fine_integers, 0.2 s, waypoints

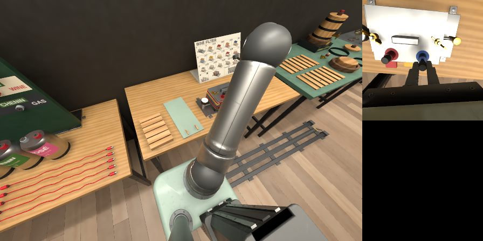R 399 -440 172, 0 0 -100, 16 -99 0, 16. Base. Camera -3 121 677, 51 -23 -83, -41 -91 0
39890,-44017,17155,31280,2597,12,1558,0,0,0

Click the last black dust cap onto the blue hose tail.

39982,-44059,16553,31304,2599,-51,0,-4,7,1
